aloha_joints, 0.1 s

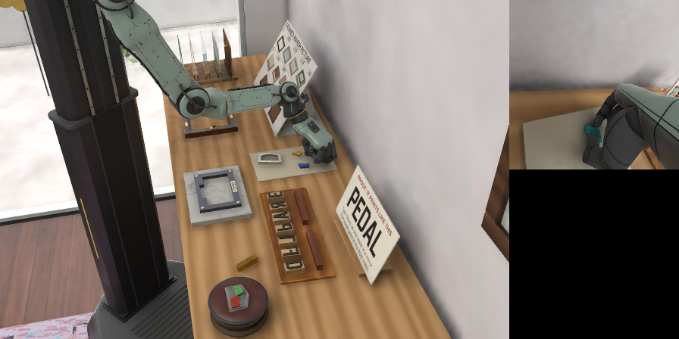R joints -69 18 63 -37 -70 77, 387 487 848, 0 0 -100, 100 3 0, 5, tips 22 38 129, 24 72 131, 8 53 79, -14 49 71. Torso joints 825. Base. Camera 1246 -785 1979, -54 59 -60, 76 65 -4
[-1.210, 0.320, 1.103, -0.641, -1.216, 1.344, 0.04, 0.022, 0.038, 0.129, 0.024, 0.072, 0.131, 0.008, 0.053, 0.079, -0.014, 0.049, 0.071, 0.825, 0.000, 0.000, 0.000]

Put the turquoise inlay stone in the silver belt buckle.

[-1.210, 0.319, 1.112, -0.639, -1.222, 1.339, 0.00, 0.022, 0.044, 0.126, 0.025, 0.067, 0.127, 0.008, 0.053, 0.077, -0.014, 0.050, 0.069, 0.825, 0.000, 0.000, 0.000]
